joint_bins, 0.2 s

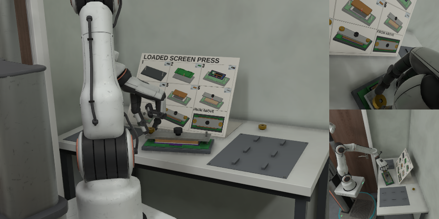R joints -50 4 120 -67 69 89, 473 272 67, 5 -3 -100, 86 -50 6, 6, tips 9 46 177, 33 84 178, 10 63 98, -14 59 88, -30 58 79. Torso joints 433. Base. Camera -497 -710 519, 70 66 -27, 68 -73 -3

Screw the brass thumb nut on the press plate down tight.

128 128 128 128 128 128 0 131 128 128 125 129 128 128 128 128 128 128 128 128 128 128 128 128 128 128
